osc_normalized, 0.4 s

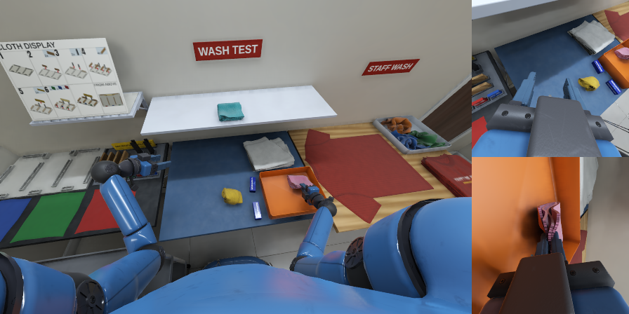R 495 -445 834, 81 1 -58, 58 0 81, 10. L 565 278 1095, 61 -48 -62, -62 -79 0, 58. Base. Head -6 52. Camera 105 -8 1671, 61 -7 -79, -11 -99 0

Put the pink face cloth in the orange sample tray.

[-0.017, 0.005, -0.050, -0.020, 0.115, 0.000, 0.89, 0.000, 0.000, 0.000, 0.000, 0.000, 0.000, -0.23, 0.000, 0.000, 0.000, 0.000, 0.000]
